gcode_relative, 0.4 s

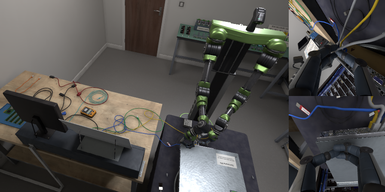R 741 -263 934, 26 3 -96, -5 100 1, 0, tips 0 -2 126, 12 1 126, -12 2 129. L 652 -161 920, 42 -80 -43, 51 60 -61, 0, tips 0 6 145, 12 -5 146, -12 -4 146. Base. Camera 1466 -523 2107, -70 -11 -70, -24 97 8

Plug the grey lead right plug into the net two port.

T2 G91 G1 X1.0 Y-0.3 Z-3.9 A0.3 B-3.3 C-0.5 S0.0
